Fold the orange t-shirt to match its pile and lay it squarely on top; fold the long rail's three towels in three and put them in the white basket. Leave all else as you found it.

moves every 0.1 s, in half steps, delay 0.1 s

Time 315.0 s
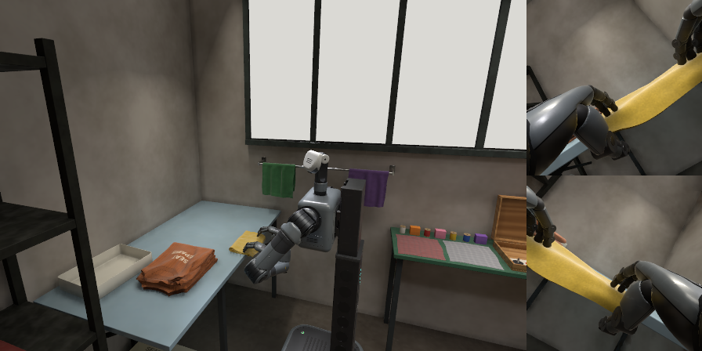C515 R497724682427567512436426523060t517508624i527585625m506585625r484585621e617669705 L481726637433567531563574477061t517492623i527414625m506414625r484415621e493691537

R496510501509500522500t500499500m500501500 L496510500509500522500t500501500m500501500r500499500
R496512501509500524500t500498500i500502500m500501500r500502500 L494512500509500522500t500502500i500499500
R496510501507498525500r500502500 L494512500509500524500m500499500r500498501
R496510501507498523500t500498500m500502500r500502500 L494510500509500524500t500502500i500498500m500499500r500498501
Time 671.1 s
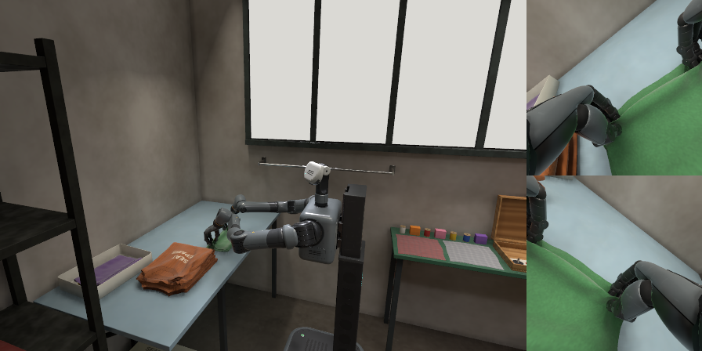C515 R438714698504599491406507533003t518540622i525559624m506560625r487554621e549677701 L423716652508600503594493467002t518459622i525441625m506441624r487446621e475665557

R491510504501500504500 L491508504501500504500
R493510503501500504500t501512495 L491508504501500504500m500505498
R494506502501500504500t501508497i499492497m500496498r500501500 L494506500501500504500t500493498i499508498m500504499r500499500
R496504501t500499500i500498499m500499499r500505500 L496504500t500502500i500502499m500500499r500495500
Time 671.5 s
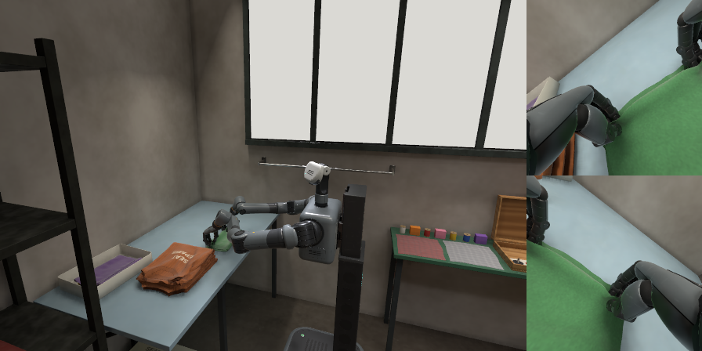C515 R436716698502600492406504533003t518540622i525559625m506560625r487554621e548678700 L421718653506600503594496467002t518459622i525441625m506441624r487446621e475666558

R496502501t499490502i500505500m500504500r499508500 L494500502t499511502i500495500m500495500r499492499
R493502503t499491502i500503500m500502500 L493500503t499508501i500498499m500498500
R493502503t499486501i501508500m500508500r499509500 L493500503t499513501i501491500m500492501r499491500
R492500501t499492501i500502500m500502500r500504500 L494500502t500505500i500497500m500497500r500496500
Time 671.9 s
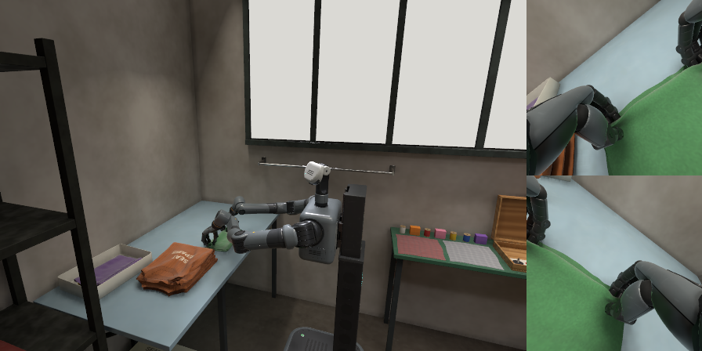C515 R434716699501600492406504533016t517531623i525564624m506563625r486562621e547678700 L420718654505600504594496467015t517469623i525438624m506437624r486438621e475666559

R494500500t500487500i501506500m500507500r499508500 L494498502t500508500i501493500m500493500r499492500
R493500503t500492500i500502500m500502500r500503500 L493498503t500502500i500498500m500498500r500497500
R493500503t500488499i501507500m500507500r499508500 L493500503t500507500i501493500m500493500r499492500
R493500503t500494500i500502500m500502500r500502500 L493500503t500502500i500497500m500497500r500498500
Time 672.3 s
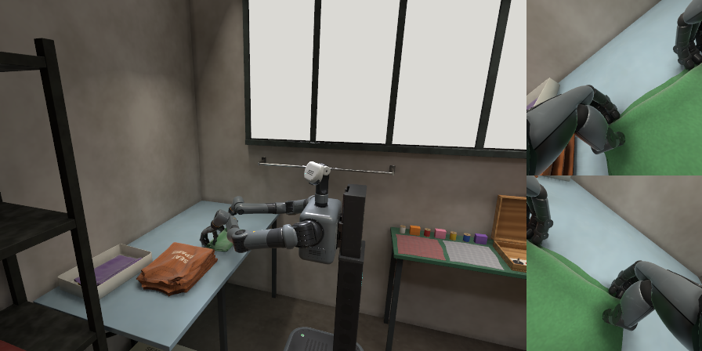C515 R433716700501600492406504533031t517521624i525568624m506568625r486568621e546678699 L418718654505600504594496467026t517475623i525432624m506432624r485432621e476666560

R493500503t500490499i501507500m500507500r499507500 L493500503t500507500i501493500m500493500r499493500
R494500502t501494500i500504500m500504500r500504500 L494500502t500502500i500498500m500498500r500498500
R494500502t501490499i501509500m500509500r499509500 L494500502t500507500i501493500m500493500r499493500
R493500503t500498500i500504500m500504500r500504500 L493498503t500502500i500498500m500498500r500498500
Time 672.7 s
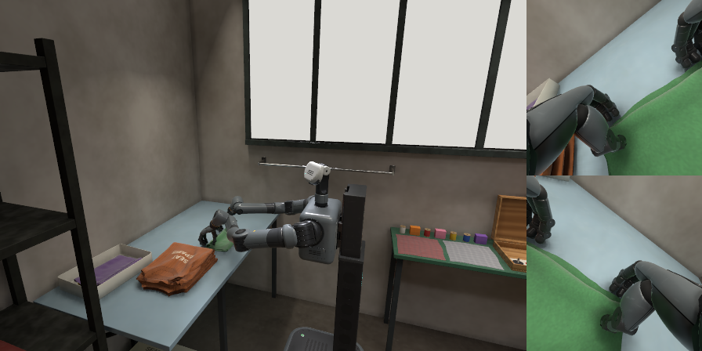C515 R431717700501600492406504533046t517512623i526575624m506575625r485575621e544677698 L417718655505600504594496467037t517480623i526426624m506426624r485426621e476665561

R493500503t500496500i501508500m500508500r499508500 L493498503t500507500i501493500m500493500r499493500
R494498502t500500501 L493500503t500502500i500498500m500498500r500498500
R496492501498500501500t500499501i501506500m500506500r499506500 L496494501t500507500i501493500m500493500r499493500
R498486501496500501500t500501501i500503500m500503500r500502500 L498486501t500502500i500499500m500499500r500499500
